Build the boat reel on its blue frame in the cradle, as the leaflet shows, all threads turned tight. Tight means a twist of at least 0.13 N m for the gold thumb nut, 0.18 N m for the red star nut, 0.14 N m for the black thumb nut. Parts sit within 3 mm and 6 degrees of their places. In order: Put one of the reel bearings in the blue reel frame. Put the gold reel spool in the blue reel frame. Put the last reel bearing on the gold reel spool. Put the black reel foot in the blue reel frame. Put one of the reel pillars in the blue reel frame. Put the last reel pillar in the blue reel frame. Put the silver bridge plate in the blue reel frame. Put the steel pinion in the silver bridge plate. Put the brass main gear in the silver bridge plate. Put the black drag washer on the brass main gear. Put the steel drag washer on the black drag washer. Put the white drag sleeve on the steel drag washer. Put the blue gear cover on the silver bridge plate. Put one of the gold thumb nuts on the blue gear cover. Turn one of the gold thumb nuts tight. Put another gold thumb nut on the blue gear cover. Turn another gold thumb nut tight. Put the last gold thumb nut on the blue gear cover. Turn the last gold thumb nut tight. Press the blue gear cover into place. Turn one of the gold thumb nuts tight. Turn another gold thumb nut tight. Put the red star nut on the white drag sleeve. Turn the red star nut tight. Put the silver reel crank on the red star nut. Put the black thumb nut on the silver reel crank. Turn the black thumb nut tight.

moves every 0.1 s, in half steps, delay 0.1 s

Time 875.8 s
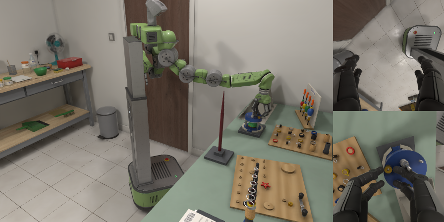C524 R645670606500600500433500575020t518482647i518518646m482518646r482482647e570612626 L440671803500600500529500404126t518574647i518426647m482426647r482574647e471630737

Rt500505500i500496500m500496500r500505500
hold
Rt500505500i500496500m500496500
Rt500501500i500499500m500499500r500501500
Rt500504498i500494498m500496498r500505498
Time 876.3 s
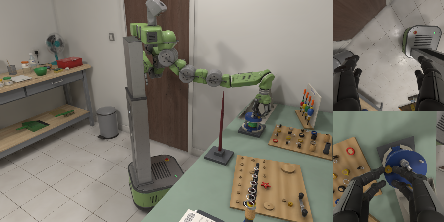C524 R645670606500600500434500575015t518485647i518516647m482514646r482486647e570612626 L440671803500600500529500404126t518574647i518426647m482426647r482574647e471630737

Rt500508497i500489496m500491497r500509496
Rt500510496i500487495m500489496r500512495
Rt500508497i500490496m500493497r500507497
R500496498500522498500t500506498i500493498m500500501r500500501
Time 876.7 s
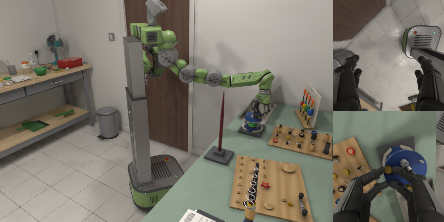C524 R645670606500600500434500575013t518486647i518515646m482507644r482494643e570612626 L440671803500600500529500404126t518574647i518426647m482426647r482574647e471630737

R503496493500566498500t500505498i500495498m500502501r500498501
R503496487500598500500
R503496485500608500500i500493498
R498498484500610500500t501506498i500491497m500498499r500501499
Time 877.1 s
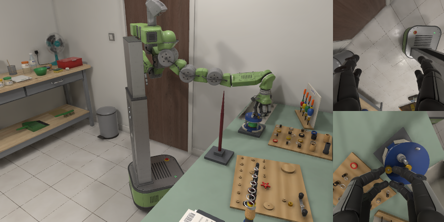C524 R646670604500600500477500597014t518486646i518516647m482509645r482493644e571609625 L440671803500600500529500404126t518574647i518426647m482426647r482574647e471630737

R497496484500612500500t501506498i500489496m500497498r500503499
R493498485500610500500t500507498i500488496m500496498r500504499
R491498486500610500500t500508497i500487495m500495498r500505498e492500493
R487498488500610498500t500509497i500486495m500494498r500506498e491512496
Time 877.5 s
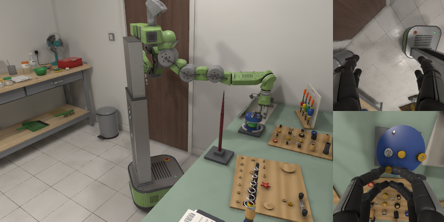C524 R645670601500600500561500579013t518486647i518515646m482507644r482494644e571605623 L440671803500600500529500404126t518574647i518426647m482426647r482574647e471631737

R483498489500612500500e489510496
R482498494500612500500e489512498
R481500496500610500500t500509496e488512501
R484500500500586500500t500505498i500494498m500497499r500502499
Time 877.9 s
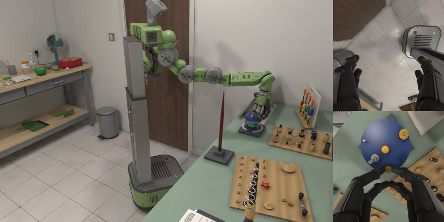C524 R642670599500600500599500511012t518486647i518514646m482507644r482494644e568607623 L440671803500600500529500404126t518574647i518426647m482426647r482574647e471630737

R490498500500544500500t500501500i500501500m500500499r500500499
R496500501500514500500t500499500m500501500r500499500
R498500500t500498500i500502500m500502500r500498500
Rt500497500i500502500m500502500r500498500
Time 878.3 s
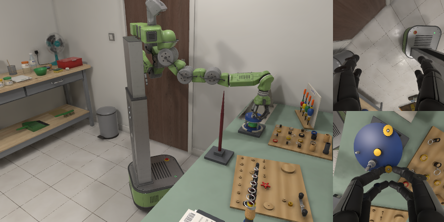C524 R641670599500600500600500491015t518485647i518516647m482508644r482493644e567607623 L440671803500600500529500404126t518574647i518426647m482426647r482574647e472630737

Rt500497500i500503500m500503500r500497500
Rm500503500
Ri500501500m500505502r500494502
Ri500499500m500506502r500493502
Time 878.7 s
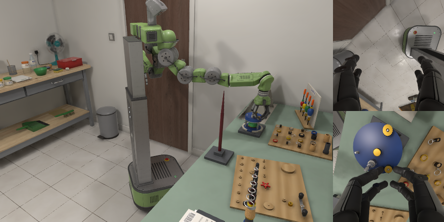C524 R641670599500600500600500491021t518482647i518519647m482511644r482490644e567607623 L440671803500600500529500404126t518574647i518426647m482426647r482574647e472630737

Ri500499500m500506502r500493502
R500498502500476500500
R509498502500434500500r500497501
R513498503500404500500
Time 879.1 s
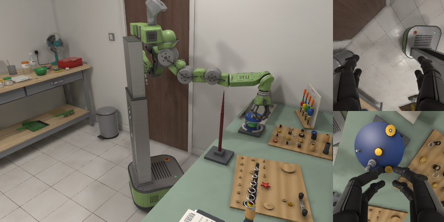C524 R641670599500600500600500503020t518482647i518518647m482517646r482484646e568607623 L440671803500600500529500404126t518574647i518426647m482426647r482574647e472630737

R513496505500394500500
R510498506500414500500
R503496505500456498500
R498498502500488498500
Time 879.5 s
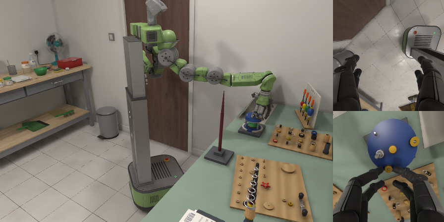C524 R644670600500600500577500564020t518482647i518518647m482517646r482483646e570607623 L440671803500600500529500404126t518574647i518426647m482426647r482574647e472630737

hold
hold
R498500502
Rt500504499i500497500m500498500r500502500
R498500502t500506499i500495500m500496500r500505500
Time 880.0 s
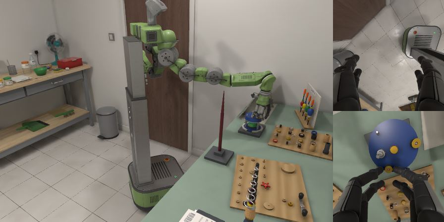C524 R644670600500600500577500564020t518482647i518518647m482517646r482483646e570607623 L440671803500600500529500404126t518574647i518426647m482426647r482574647e471630737

Rt500506500
R496498501t501500500i500495500m500496500r500505500
Rt500499500i500500499m500496501r500505500
Ri500500499m500496500r500505500
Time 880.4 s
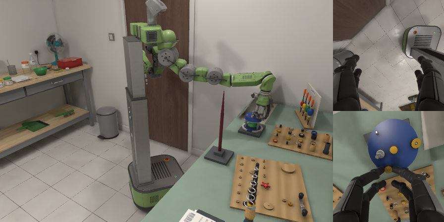C524 R644670600500600500577500564015t518484647i518516647m482513646r482488647e570608623 L440671803500600500529500404126t518574647i518426647m482426647r482574647e471630737

Rm500496500r500505500
Rm500495500r500505500
Rm500495500r500505500
Rm500495500
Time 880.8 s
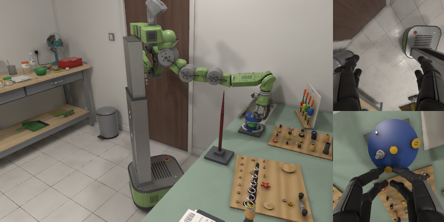C524 R644670600500600500577500564017t518484647i518516647m482509647r482493647e570608623 L440671803500600500529500404126t518574647i518426647m482426647r482574647e471630737

Rt500505498i500494498m500495497r500505497
Rt500511496i500485495m500487493r500513493
Rt500516493i500478490m500480488r500521487
Rt500516493i500477489m500479488r500521487
Rr500521488
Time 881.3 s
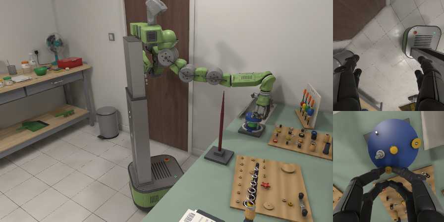C524 R644671600500600500577500564012t518486646i518515646m482506646r482495646e570608623 L440671803500600500529500404126t518574647i518426647m482426647r482574647e472630737

hold
Ri500478490
hold
R496496501500504500500
R494496499500532500500
R489496496500560500500
R487496497500576500500
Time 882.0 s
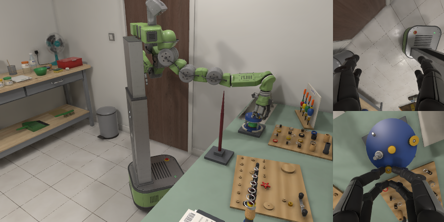C524 R644671599500600500586500552012t518486646i518514646m482506646r482496645e570607623 L440671803500600500529500404126t518574647i518426647m482426647r482574647e472630737

R487496497500574500500
R489498498500548500500e498504498
R494496499500520500500
hold
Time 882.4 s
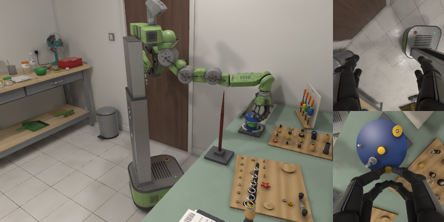C524 R642670599500600500599500512012t518486646i518514646m482506646r482496645e568608623 L440671803500600500529500404126t518574647i518426647m482426647r482574647e471631737

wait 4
R496496501
hold
hold
Rt500508497i500489496m500489495r500511495
Rt500500499i500499500m500499500r500501500
Rt500499500i500501500m500501500r500499500
Rt500498500i500501500m500501500r500499500
Rt500498500i500501499m500502499r500498499
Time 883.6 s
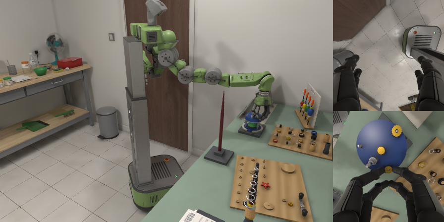C524 R642670599500600500599500512015t517485646i518516647m482508646r482494646e568608623 L440671803500600500529500404126t518574647i518426647m482426647r482574647e471630737

Rt500497500i500502499m500502499r500498499
Ri500503500m500503500r500497500
Rt500499500i500503500
Rt500501500i500501500m500506500r500494500
Rt501501500i500499500m500507500r500492500
R500496502500482500500t501500500r500492500
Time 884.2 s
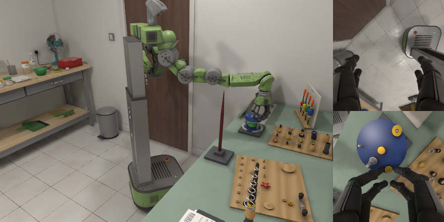C524 R642670599500600500599500512021t518482646i518520646m482511646r482490646e568608623 L440671803500600500529500404126t518574647i518426647m482426647r482574647e471630737

R505494503500452500500m500504501r500495501
R508496507500430500500r500497501
R510498506500422500500
R506500507500436500500t500504500i500496500m500496500r500504500
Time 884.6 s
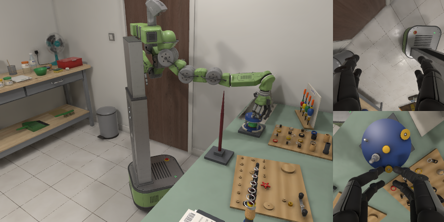C524 R643670599500600500592500540020t518482646i518518646m482517646r482483646e569607623 L440671803500600500529500404126t518574647i518426647m482426647r482574647e471630737

R503498503500466498500
Rt500504500m500495500r500505500
Rt500499500i500501500m500496500r500504500
Rm500496500r500504500
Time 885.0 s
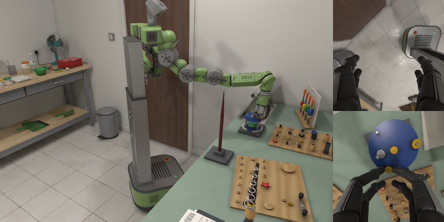C524 R644670600500600500576500565015t518485647i518516647m482513646r482487646e570608623 L440671803500600500529500404126t518574647i518426647m482426647r482574647e471630737

Rm500495500r500505500
Rm500495500r500505500
Rm500495500r500505500
Rm500495500r500505500
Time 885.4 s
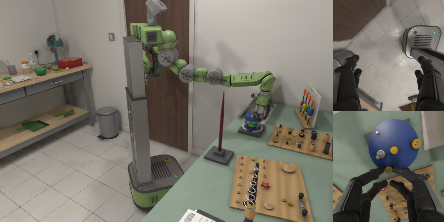C524 R644670600500600500577500564017t518484646i518517646m482509647r482491647e570608623 L440671803500600500529500404126t518574647i518426647m482426647r482574647e471630737

Rt500505499i500493498m500494497r500506497
Rt500514495i500480492m500482490r500518490
Rt500504501i500501501m500497500r500503500
Rt500505498i500492497m500490496r500510496
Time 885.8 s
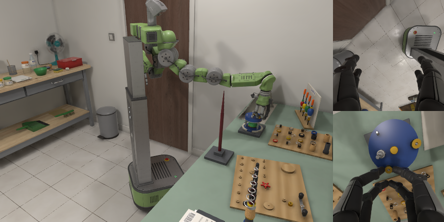C524 R644670600500600500577500564014t518486647i518516646m482506647r482494647e570608623 L440671803500600500529500404126t518574647i518426647m482426647r482574647e471630737

Rt500513494i500480491m500479489r500521489
Rt500521488i500468483m500468479r500532479
Rm500469480r500531480
Rm500469480r500531480
hold
Rt500520490
hold
R496496501500514500500
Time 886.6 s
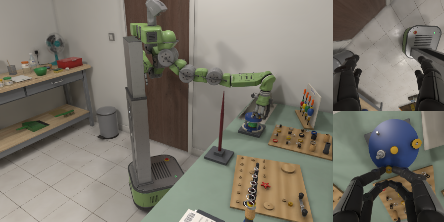C524 R644670600500600500577500564011t518488646i518515646m482505646r482495646e570608623 L440671803500600500529500404126t518574647i518426647m482426647r482574647e471630737

R491496498500540500500
R489496496500558500500
R489496496500566500500
R489496498500552500500
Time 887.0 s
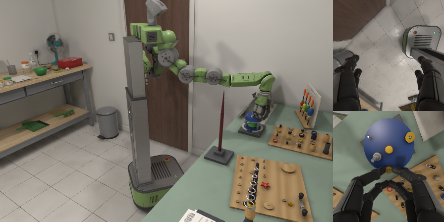C524 R643670599500600500592500539011t518487646i518515646m482505646r482495646e569608623 L440671803500600500529500404126t518574647i518426647m482426647r482574647e471630737

R494496499500526500500
R498496500500508500500
R498496500
hold
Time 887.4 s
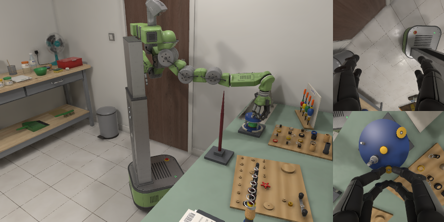C524 R642670599500600500598500522011t518487646i518515646m482505646r482495646e569607623 L440671803500600500529500404126t518574647i518426647m482426647r482574647e471630737

Rt500511495i500484493m500483491r500517491
Rt500499500i500499500m500499500r500501500
Ri500501500m500501500r500499500
Rt500499500i500502500m500501500r500499500
Rt500499499m500501499r500499499
Rt500498499i500502499m500502499r500498499
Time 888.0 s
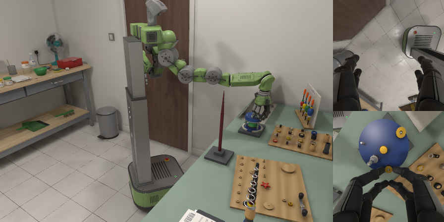C524 R642670599500600500598500522016t518485646i518517646m482507647r482493647e569607623 L440671803500600500529500404126t518574647i518426647m482426647r482574647e471630737

Rt500495500i500505500m500508500r500492500
Rm500510500r500490500
Rt501498501i500502501
Rt501501500i500499500
R498498502500486500500t501502500i500497500
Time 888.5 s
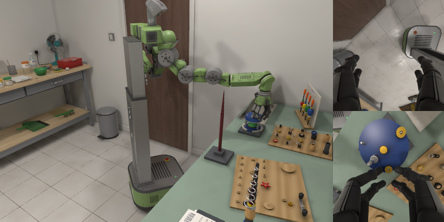C524 R642670599500600500598500522025t518480646i518521646m482516646r482484646e569607623 L440671803500600500529500404126t518574647i518426647m482426647r482574647e471630737

R503496503500460500500t500501500i500497500
R507496505500442500500
R508498507500436500500
R505500505500450500500t500504500i500496500m500496500r500504500
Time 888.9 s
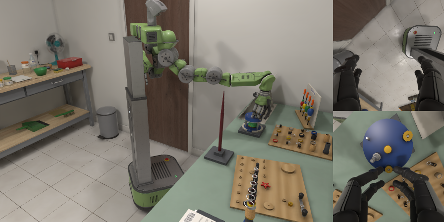C524 R644670599500600500587500550020t518482646i518518646m482518646r482482646e570607623 L440671803500600500529500404126t518574647i518426647m482426647r482574647e471630737

R499500504500474500500i500496500
Rt500504500i500496500m500496500r500504500
Rt500499500i500501500m500496500r500504500
R498496500t500499500i500501500m500496500r500504500
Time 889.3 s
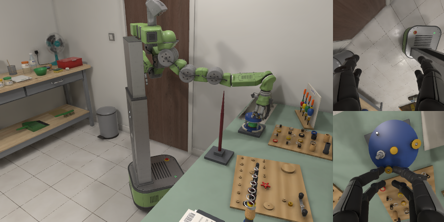C524 R644670600500600500577500564016t518485646i518516647m482514646r482486646e570607623 L440671803500600500529500404126t518574647i518426647m482426647r482574647e471630737

Rm500496500r500504500
Rm500496500r500504500
Rm500496500r500504500
Rm500496500r500504500
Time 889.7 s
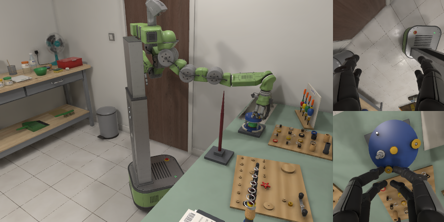C524 R644670600500600500577500564017t518484646i518517647m482510646r482490646e571607623 L440671803500600500529500404126t518574647i518426647m482426647r482574647e471630737

Rm500495500r500505500
Rt500505498i500491497m500493497r500507497
Rt500516493i500476489m500479488r500521488
Rt500501500i500499500m500497500r500503500
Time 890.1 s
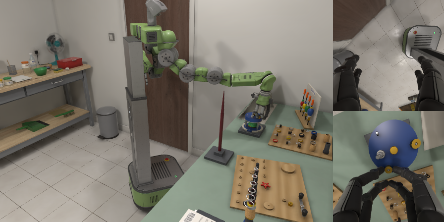C524 R644670600500600500577500564015t518485646i518516646m482506646r482494646e571607623 L440671803500600500529500404126t518574647i518426647m482426647r482574647e471630737

Rt500508497i500486495m500485493r500515493
Rt500518491i500473486m500472483r500528483
Rt500526485i500463477m500463472r500537472
Rt500525486m500464473r500536473
Ri500466479m500464474r500536474
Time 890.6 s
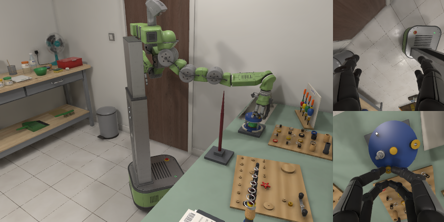C524 R644669600500600500577500564003t519491643i518510644m482505646r482495646e571606623 L439671803500600500529500404126t518574647i518426647m482426647r482574647e471630737

Rt500520489
hold
R493504497500514500500
R491504496500538500500e492510500
R489504494500558500500
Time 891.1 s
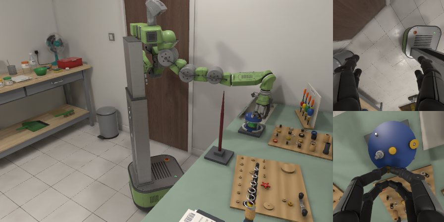C524 R644669600500600500579500561003t518491643i518510644m482505646r482495646e571606623 L440671803500600500529500404126t518574647i518426647m482426647r482574647e471630737

R487504495500566500500
R489504494500552500500
R491504496498528500500
hold
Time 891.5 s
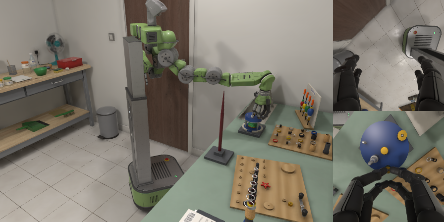C524 R643669599500600501596499526003t518491643i518510644m482505646r482495646e569607623 L440671803500600500529500404126t518574647i518426647m482426647r482574647e471631737

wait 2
Rt501518491i500471483m500467477r500533477
Rt501509496i500483492m500482489r500518489
Rt501497501i500500501m500503498r500497498
Rt501491503i500508502m500513501r500487501
Rt501490503i500509502
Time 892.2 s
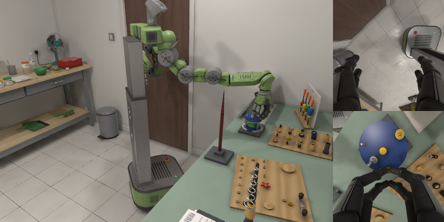C524 R643669599500600500597500523003t518491644i518510644m482506645r482494645e569607623 L440671803500600500529500404126t518574647i518426647m482426647r482574647e471631737

Rt501489504i500511503
Rt500492502i500508502
Rt500499500i500504501
R500496502500488500500t500502499i500499500
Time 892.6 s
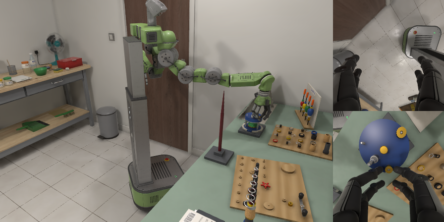C524 R642670599500600500598500522026t519479647i518521647m482517647r482483647e569607623 L440671803500600500529500404126t518574647i518426647m482426647r482574647e471631737

R503494503500464500500i500497500
R505494505500444500500
R506500507500436500500
R505500505500446500500
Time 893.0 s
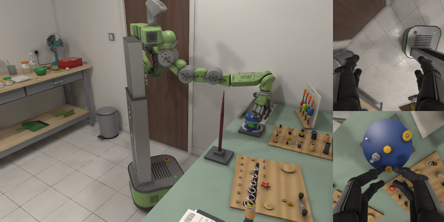C524 R643670599500600500587500549021t519482646i518519647m482517647r482483647e570607623 L440671803500600500529500404126t518574647i518426647m482426647r482574647e471631737

R501500504500470500500
hold
hold
R498498500500502498500
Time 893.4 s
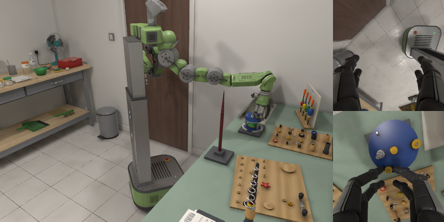C524 R644670600500600500576500565020t519482646i518518647m482517647r482483647e570607623 L440671803500600500529500404126t518574647i518426647m482426647r482574647e471631737

Rt500502500i500496499m500497500r500503500
Rt500504500i500494499m500495500r500505500
R498498500i500494500m500495500r500505500
Rt500504500i500499500m500495500r500505500
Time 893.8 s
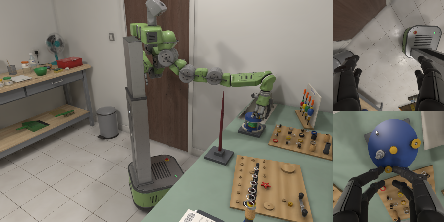C524 R644670600500600500577500564017t519483646i518516647m482516647r482484647e570608623 L440671803500600500529500404126t518574647i518426647m482426647r482574647e471631737

Rt500499500i500501500m500495500r500505500
Rm500495500r500505500
Rm500495500r500505500
Rm500494500r500506500
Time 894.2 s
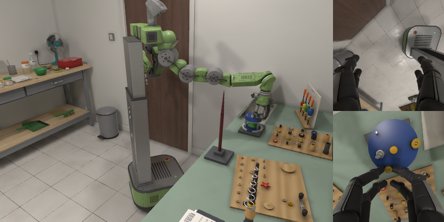C524 R644670600500600500577500564017t519484647i518516647m482510647r482490647e570608623 L440671803500600500529500404126t518574647i518426647m482426647r482574647e471631737

Rt500506498i500491497m500492497r500508497
Rt500517493i500475489m500479488r500521488
Rt500526487i500463479m500467476r500533476
Rt500527486i500462476m500465474r500535474
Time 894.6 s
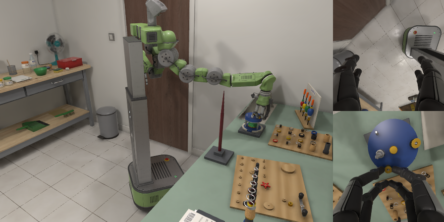C524 R644670600500600500577500564011t519486646i518514646m482505646r482495646e570608623 L440671803500600500529500404126t518574647i518426647m482426647r482574647e471631737

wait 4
R498496500500504500500
R496496499500522500500
R491496498500540500500
R491496498500550500500
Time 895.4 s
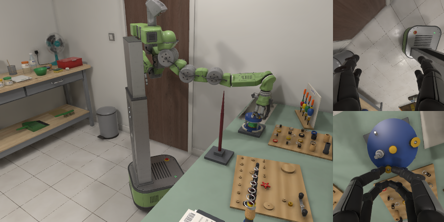C524 R644670599500600500581500559011t519487646i518513646m482505645r482495645e570607623 L440671803500600500529500404126t518574647i518426647m482426647r482574647e471631737

R491496498500550500500
R493496497500532500500
hold
hold
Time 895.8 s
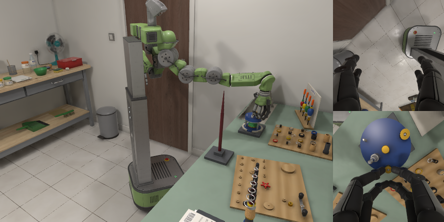C524 R643670599500600500595500531011t518487646i518513646m482505645r482495645e569607623 L440671803500600500529500404126t518574647i518426647m482426647r482574647e471631737

Rt501520490i500470484m500473483r500527483
Rt500507497i500489496m500490495r500510495
Rt500499500i500501500m500501500r500499500
Rt500499500i500501500m500501500r500499500
R496498501t500499500i500502500m500501500r500499500
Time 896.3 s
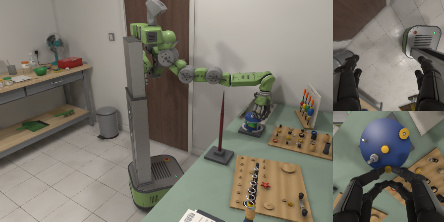C524 R643670599500600500595500531015t518484646i518515647m482507646r482493646e569606623 L440671803500600500529500404126t518574647i518426647m482426647r482574647e471631737

Rt500498500i500502500m500501500r500499500
Rt500496500i500503500m500503500r500497500
Ri500503499
Rt500499500i500501500m500505500r500495500
Rt501501500m500508500r500492500
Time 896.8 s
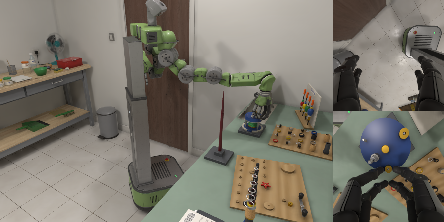C524 R643670599500600500595500531021t518481646i518518647m482509646r482491646e569606623 L440671803500600500529500404126t518574647i518426647m482426647r482574647e471631737

hold
Rm500506500r500494500
hold
hold
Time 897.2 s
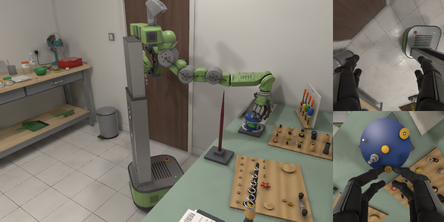C524 R643670599500600500595500531020t518482646i518518647m482516646r482484646e569606623 L440671803500600500529500404126t518574647i518426647m482426647r482574647e471631737

Rr500499501
hold
R498498502
hold
hold
R498498500
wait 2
R496478501e496498501
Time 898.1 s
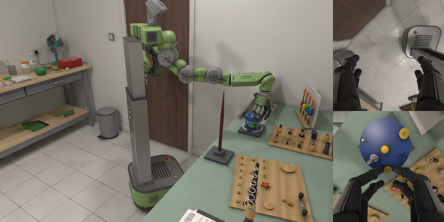C524 R643670599500600500595500531020t519482646i518518647m482518646r482482647e569606623 L440671803500600500529500404126t518574647i518426647m482426647r482574647e471631737

R494460499t500497501i500503500m500503501r500497500e498494498
R483458489500496498500
R464468477500488500500t500497500
R430484460500474500500i500501500
